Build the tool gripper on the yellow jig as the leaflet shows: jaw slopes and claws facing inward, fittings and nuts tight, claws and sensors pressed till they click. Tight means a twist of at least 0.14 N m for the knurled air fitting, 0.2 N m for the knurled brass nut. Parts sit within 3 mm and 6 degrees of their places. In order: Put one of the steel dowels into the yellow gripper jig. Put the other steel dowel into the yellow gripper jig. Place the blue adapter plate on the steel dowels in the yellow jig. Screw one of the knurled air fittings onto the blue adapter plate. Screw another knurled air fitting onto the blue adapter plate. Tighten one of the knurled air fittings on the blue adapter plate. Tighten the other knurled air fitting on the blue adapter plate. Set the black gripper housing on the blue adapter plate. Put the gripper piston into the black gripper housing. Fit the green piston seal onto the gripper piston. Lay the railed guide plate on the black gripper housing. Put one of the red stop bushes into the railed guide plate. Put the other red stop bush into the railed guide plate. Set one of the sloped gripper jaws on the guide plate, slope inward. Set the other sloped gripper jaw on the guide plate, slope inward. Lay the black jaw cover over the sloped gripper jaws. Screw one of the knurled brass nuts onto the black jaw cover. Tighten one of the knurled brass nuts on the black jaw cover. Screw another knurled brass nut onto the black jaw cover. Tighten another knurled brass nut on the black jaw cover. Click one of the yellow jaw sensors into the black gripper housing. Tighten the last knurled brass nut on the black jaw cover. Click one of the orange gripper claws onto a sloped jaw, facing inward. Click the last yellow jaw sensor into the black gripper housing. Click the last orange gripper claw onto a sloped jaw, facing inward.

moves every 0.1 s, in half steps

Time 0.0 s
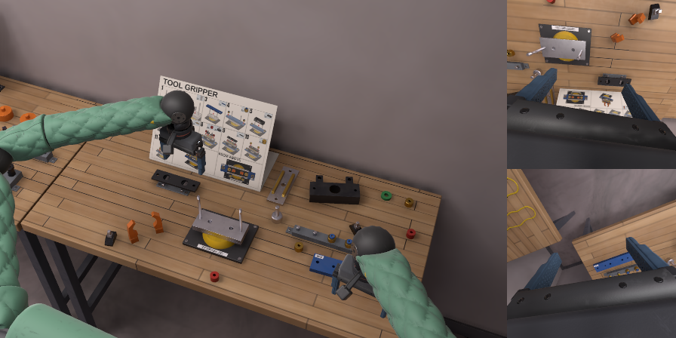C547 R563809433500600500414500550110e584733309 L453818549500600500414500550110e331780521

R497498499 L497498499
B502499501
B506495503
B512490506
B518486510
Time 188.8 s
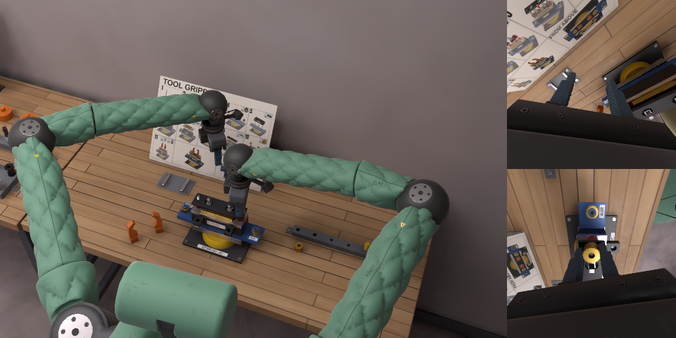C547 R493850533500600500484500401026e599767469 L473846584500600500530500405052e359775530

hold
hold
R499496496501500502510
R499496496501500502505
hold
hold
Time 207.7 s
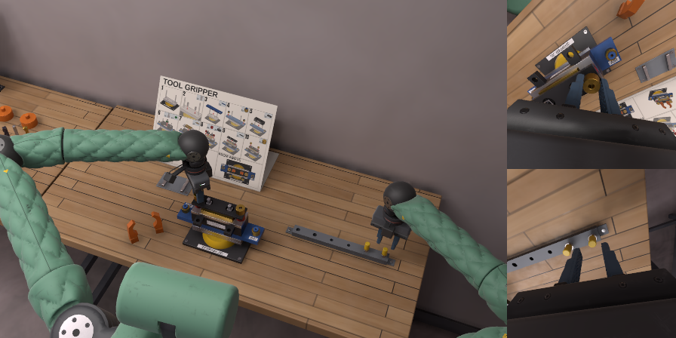C547 R602870518500600500587500451034e652795402 L462850546500600500461500592026e338782521

L497498497500500500505
hold
hold
hold
hold
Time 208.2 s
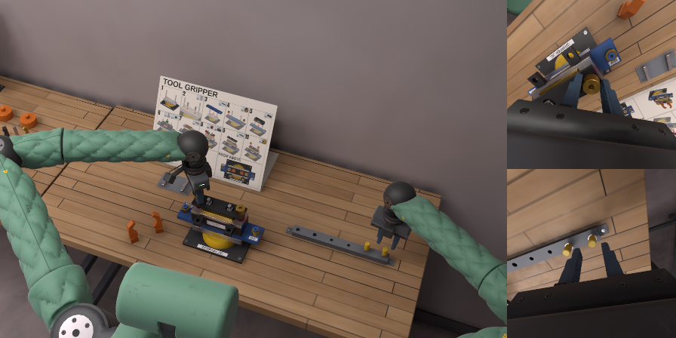C547 R602870517500600500587500451034e652795402 L461850546500600500461500592031e338782521

L499498498500474500500
L499496498500430500500e513494506
L499496498500398500500
L499496498500390500500e513490506
L499498498500388500500
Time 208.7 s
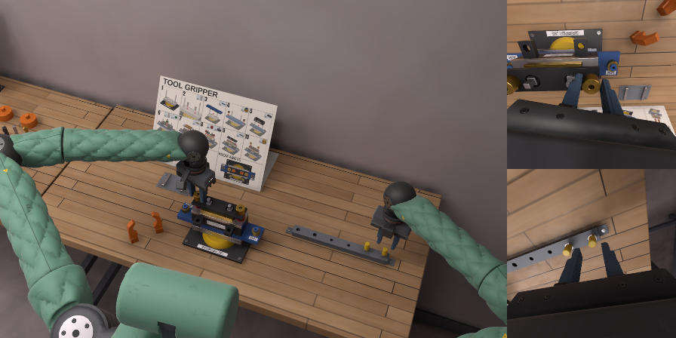C547 R602870517500600500587500451034e652795402 L461850546500600500414500551031e338780520

L499496498500388500500e510490505
L499498498500386500500
L499496498500386500500e512488504
L499498498500386500500
L499496498502386499500e512488504
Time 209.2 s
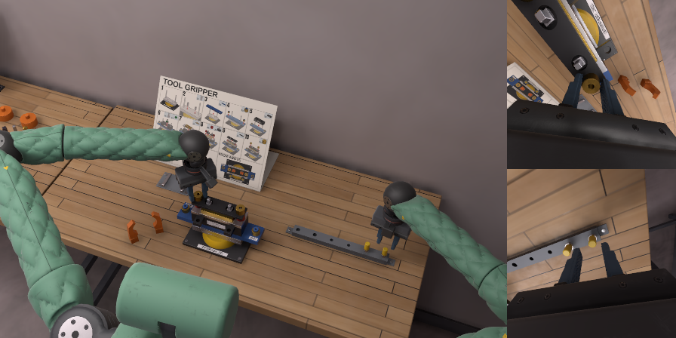C547 R602870518500600500587500451034e652795402 L462850546500600500412500452031e339777520

L499496498502388499500
L499496496499388498500e510488503
L497498497499384498500
L497496499500386500500e512486504
L499498498500388500500
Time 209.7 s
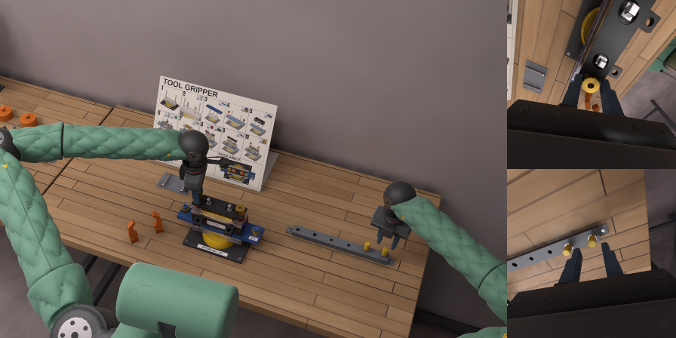C547 R602870517500600500587500451034e652795402 L461850546500600500497500400031e339773519

L499498498500388500500e517486505
L499498498500388500500
L497496499502388499500e514486503
L499496498500386500500
L499496498500388500500e517484505
